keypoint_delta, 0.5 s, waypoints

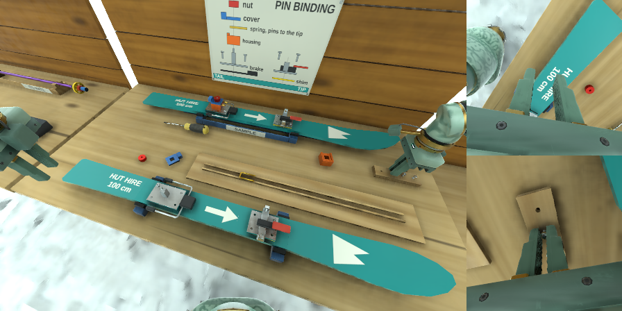R 518 470 312, 0 100 -1, 32 1 95, 8. L -403 313 211, -1 100 1, -10 -1 99, 24. Base. Head 0 49. Camera 502, 0 78 62, 100 0 0

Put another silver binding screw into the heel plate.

R452469490502500509497499494 L500500500 B500500500
